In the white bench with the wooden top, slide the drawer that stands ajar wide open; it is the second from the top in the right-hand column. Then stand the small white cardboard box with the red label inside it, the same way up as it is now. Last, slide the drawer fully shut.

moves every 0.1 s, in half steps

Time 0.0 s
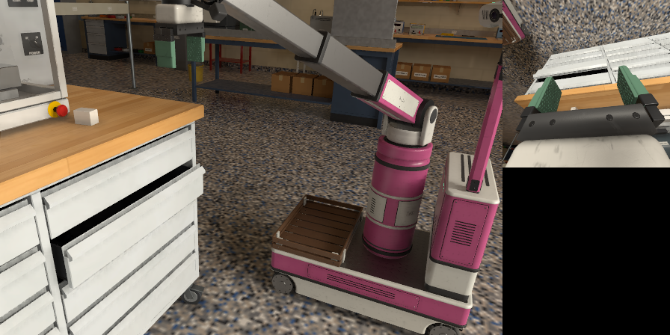C523 R467529462500600500457500410094e484490479

R500496503500500500472
R498508514501494501500
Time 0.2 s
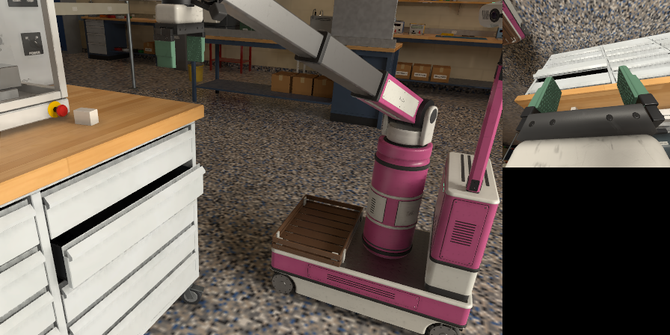C523 R467529462500600500457500410094e484490479

R494526530506486503500
R488546549510476504500
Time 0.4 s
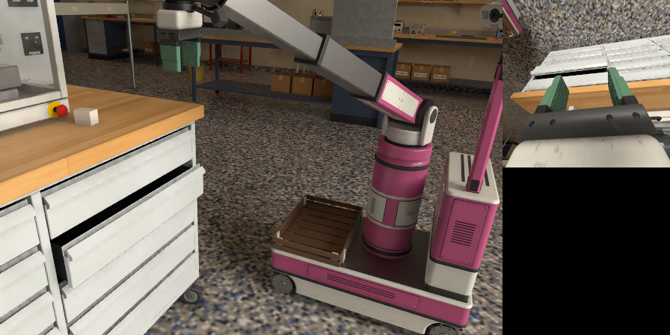C523 R467533466499600503463502407066e484492481

R485560562513468504500
R484568572514464505500
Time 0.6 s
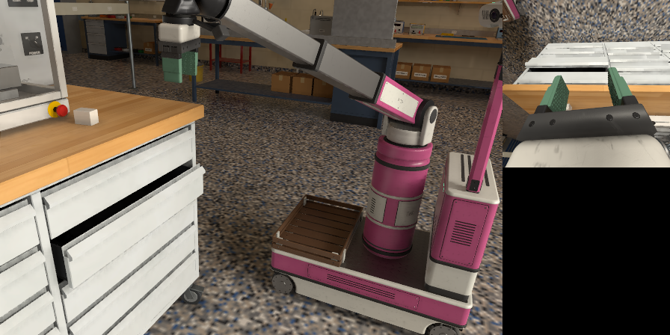C523 R465538470498600506472505404066e483498484

R484570572514462505500
R483570573514462505500
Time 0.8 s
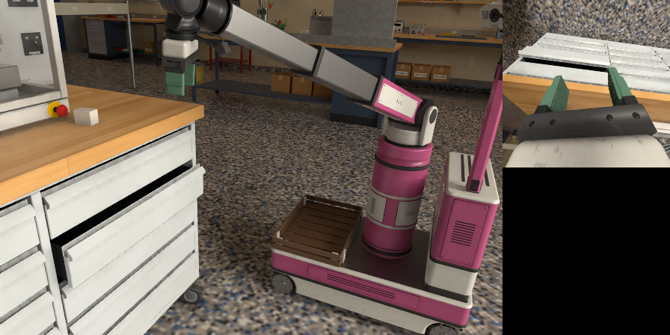C523 R463547479494599512488511401066e484506489

R481568572514464505500
R482570570516464506500
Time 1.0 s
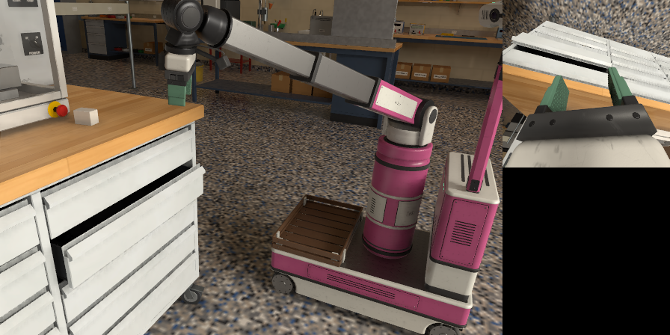C523 R461555486491598516500516401066e483513494

R482570570516464506500
R483568573514462505500
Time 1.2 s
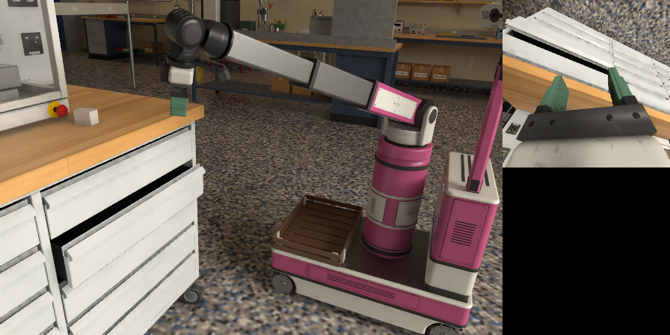C523 R460560491487597519510520402066e484520499

R481570572514462505500
R482568570514464505500
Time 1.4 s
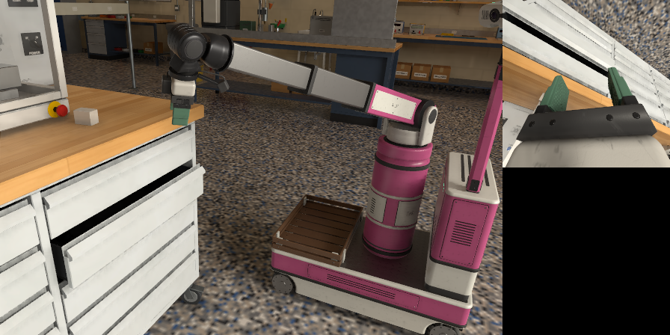C523 R457570500482596522525526407066e485528504

R484568569516464506500
R482570570516464506500
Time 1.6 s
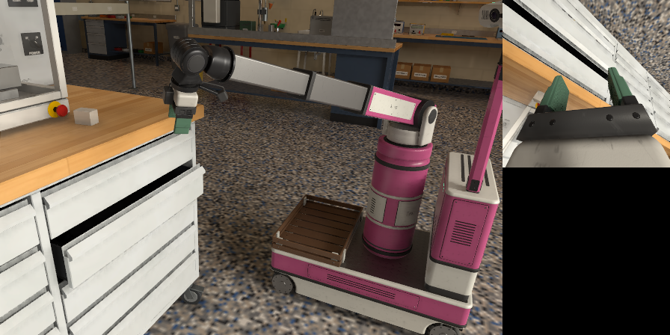C523 R456575505478595524533530411066e485535510

R482570570514462505500
R481570569514462505500
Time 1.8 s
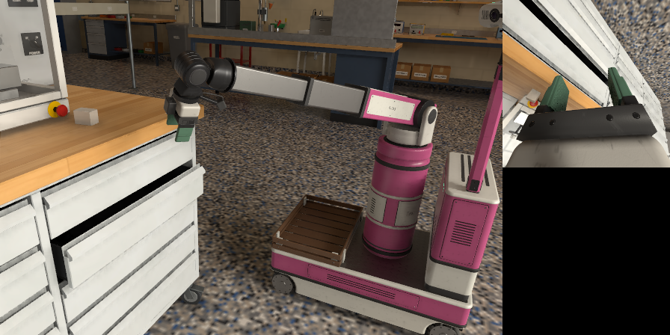C523 R453585514472592526547537420066e486543516

R482568567513462506500
R479568568513464506500
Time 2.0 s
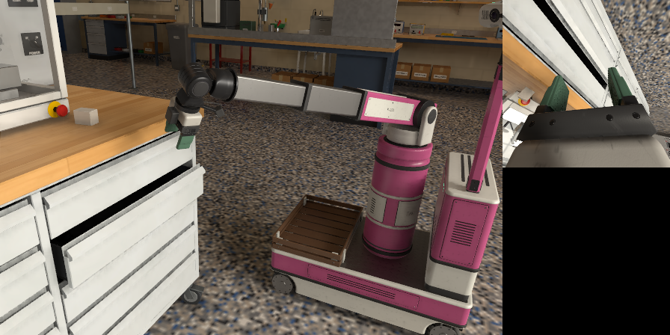C523 R452590519468591526554541426066e487551522

R481570566514464505500
R479570565516464506500
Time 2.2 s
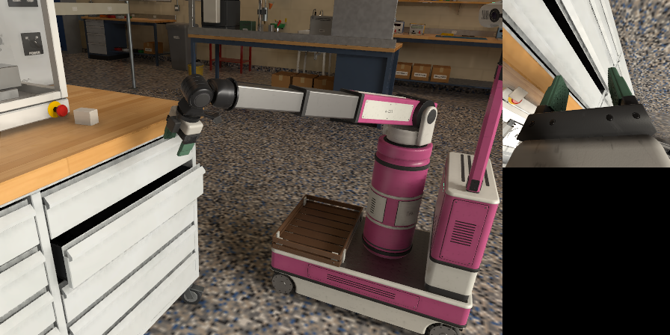C523 R449600527462588526564546439066e488558528

R478572563516464506500
R476572562514464505500
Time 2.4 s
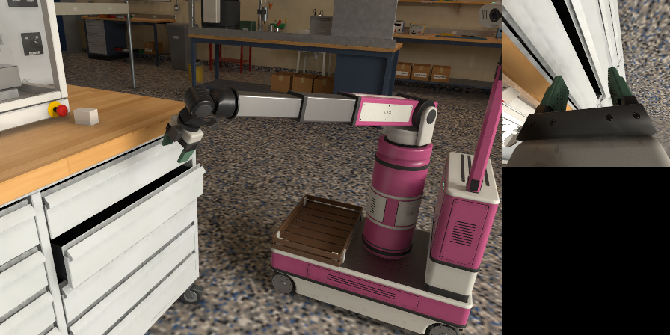C523 R447607533456586526570551450066e489566534

R476574559513466504500
R472578561510476504500
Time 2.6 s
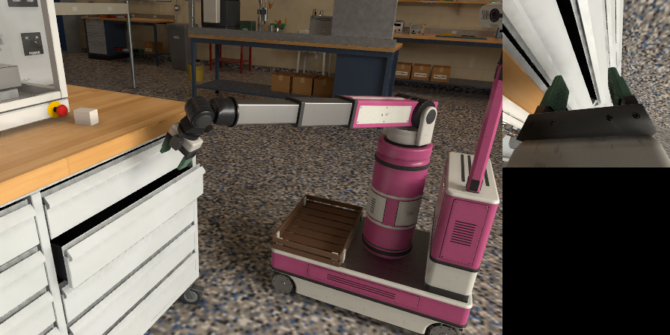C523 R445613538453585525574553458066e489574540

R468586563
R465588557500496500500
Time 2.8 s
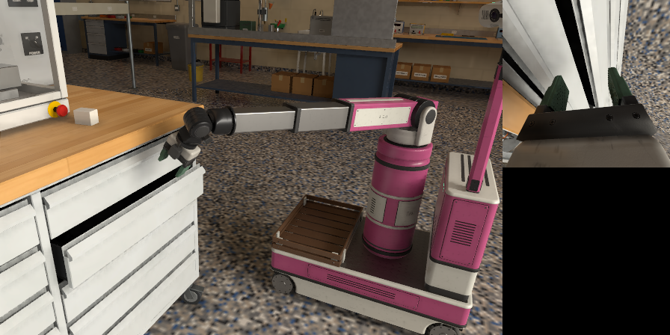C523 R441625546451584524575555463066e487583546

R462586552
R465574539
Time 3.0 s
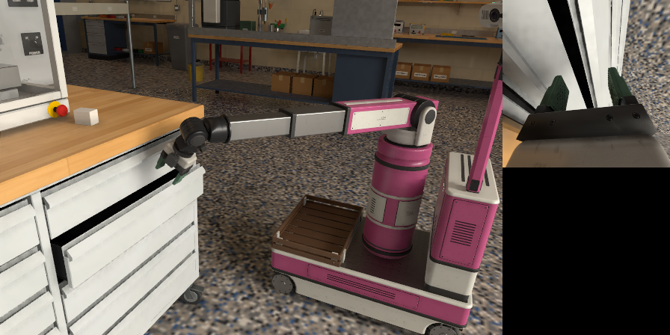C523 R437633550451584524576554464066e483591551

R469556526
R481532512
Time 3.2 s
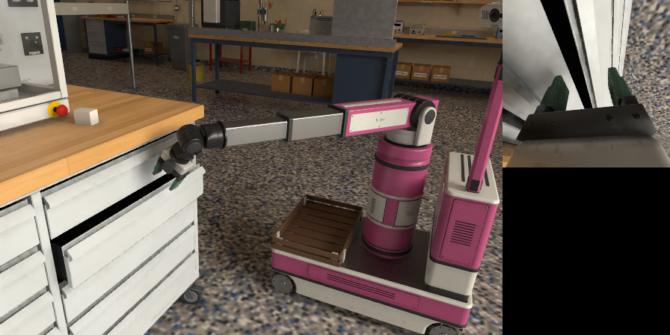C523 R434638552451584524576554464066e480597553

hold
R500500503
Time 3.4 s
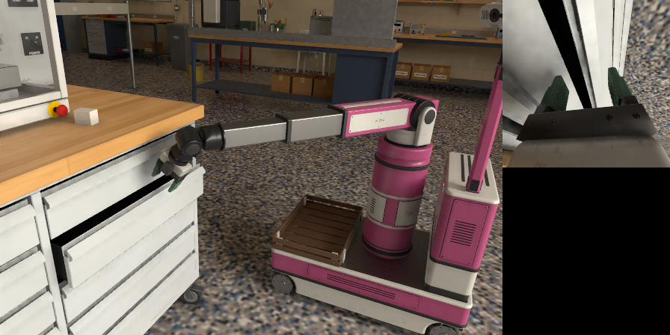C523 R433640552451584524576554463066e479599554

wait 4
R501494501
hold
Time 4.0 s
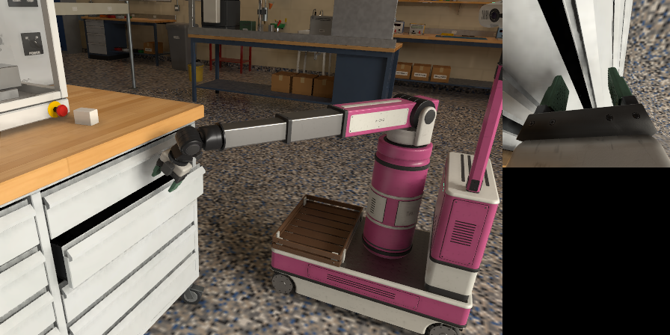C523 R433640552451584524576554463066e479598554

hold
hold
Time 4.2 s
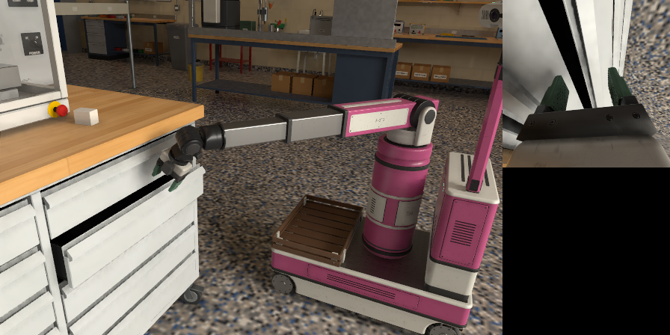C523 R433639552451584524576554463066e479598554

R492520506
R483544509
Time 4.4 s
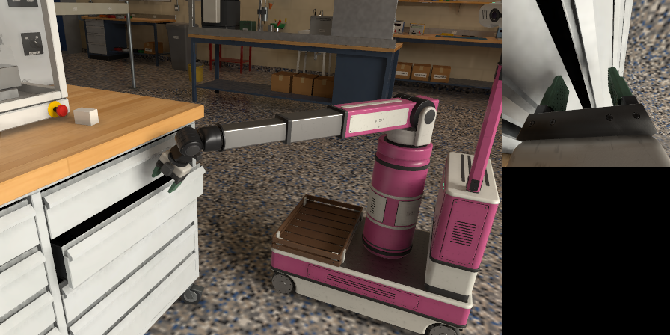C523 R432642553451584524576554463066e479599554

R474562514
R470562516
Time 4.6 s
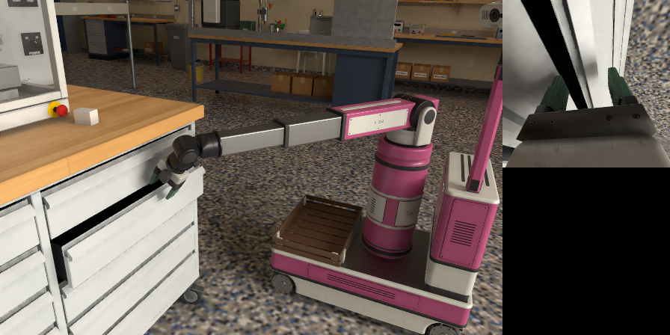C523 R430649554451584524576554463066e477605555

R471556517
R475542513
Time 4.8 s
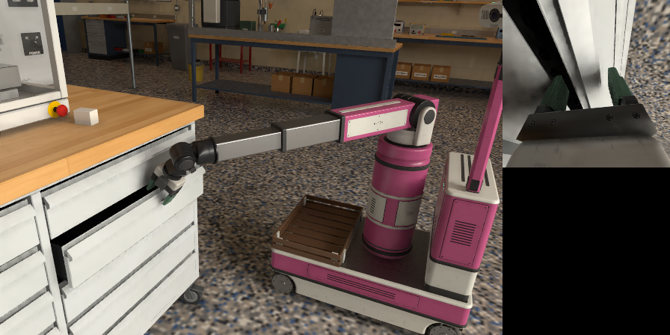C523 R427655556451584524576554463066e473611556

R486520509
R494506503
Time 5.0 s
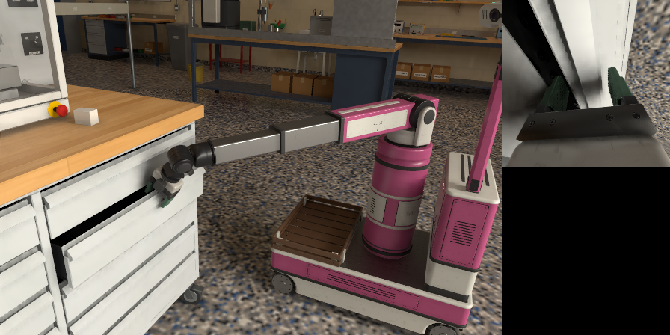C523 R425657556451584524576554463066e472614557

hold
hold
R501496501500500500472
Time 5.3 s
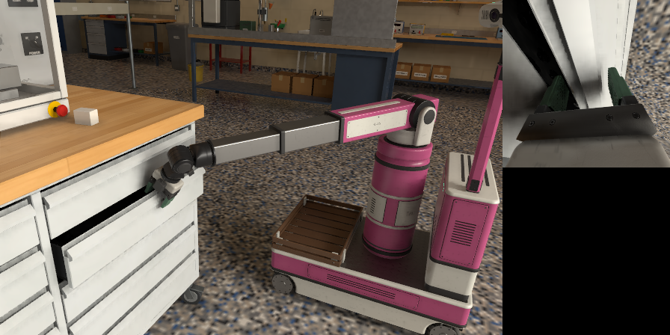C523 R425657556451584524576554463066e472614557

hold
hold
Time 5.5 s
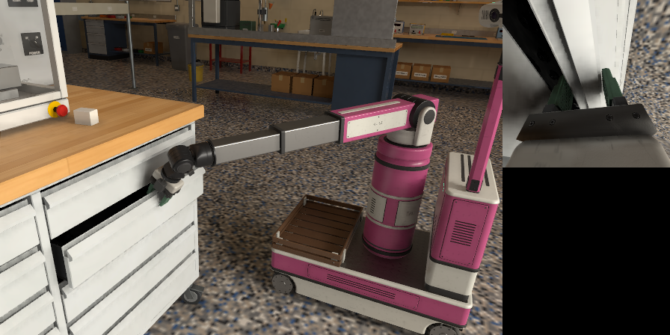C523 R426657556451584524576554464049e472614557

hold
hold
hold
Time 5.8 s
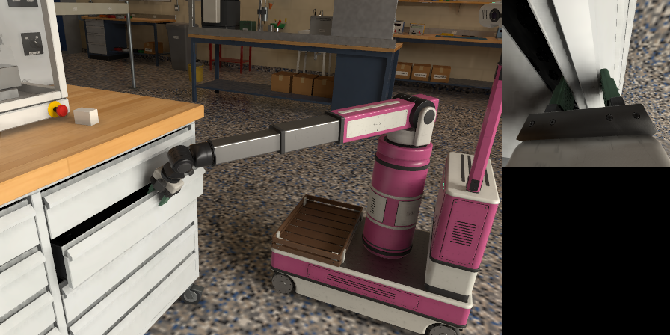C523 R426657556452584524576554464045e472614557

R506496500
R518496492
R540496482
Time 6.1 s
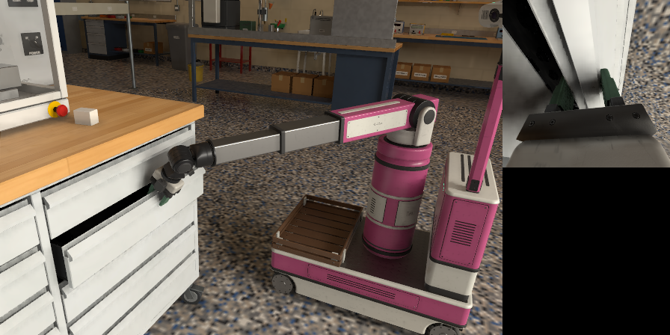C523 R426657556452584524576554464045e472614557

R564496471
R583496462
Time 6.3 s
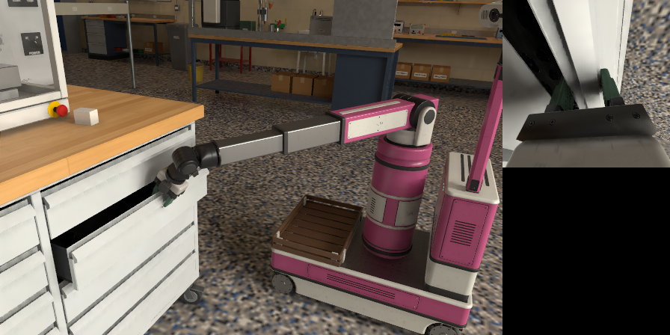C523 R431657553452584524576554464045e477614554

R597496455499500501500
R605496449
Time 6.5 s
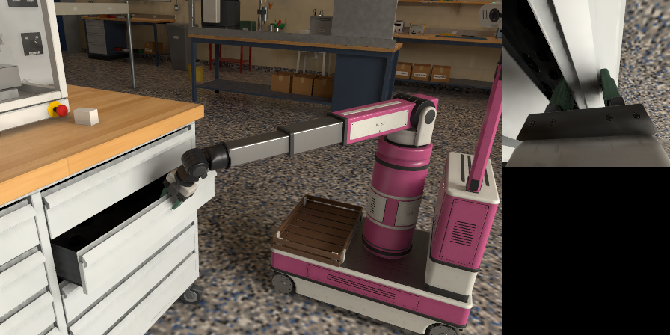C523 R438657550451584524576554464045e486614551

R608496449
R608496449
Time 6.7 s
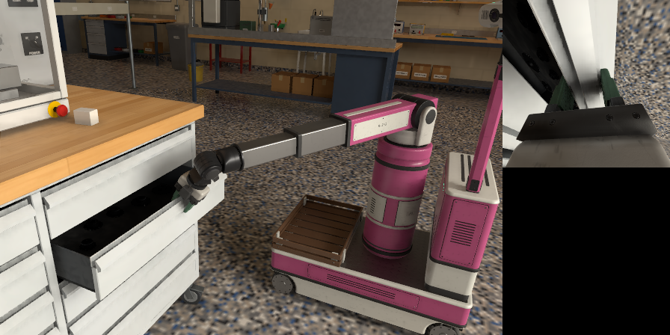C523 R451657544451584524576554464045e496614547

R607496451
R605496449
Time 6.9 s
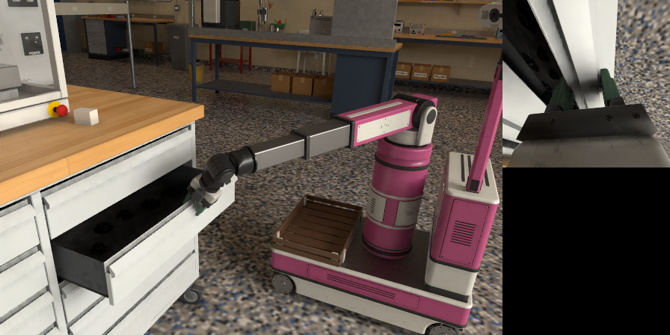C523 R459657540451584524576554464045e506614543

R604496451
R604496451
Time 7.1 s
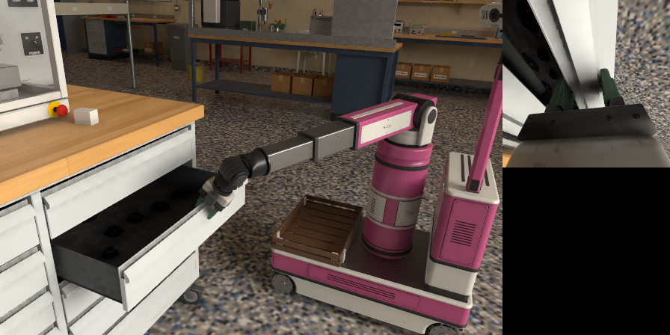C523 R471657534451584524576555464045e515614539

R604496451
R604496451
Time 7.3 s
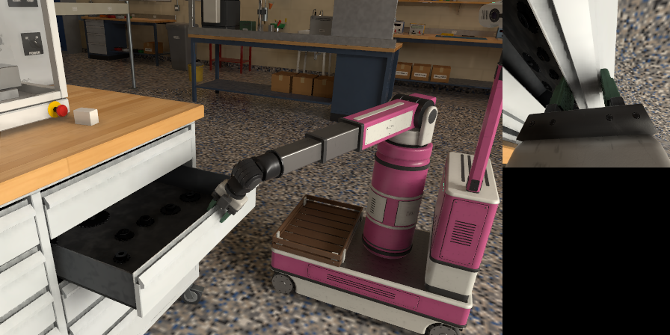C523 R482657529451584524576554464045e525614535

R604496451
R602496452
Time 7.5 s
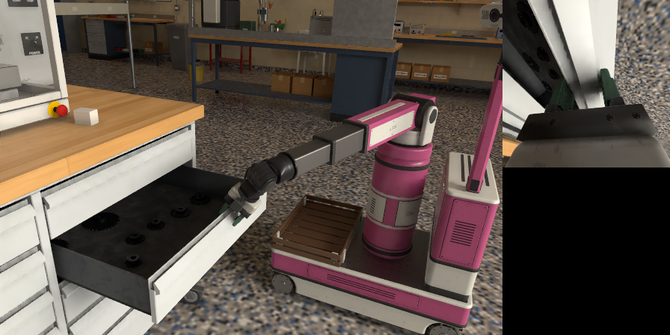C523 R492657524451584524576554464045e534614531

R601496451
R595496454
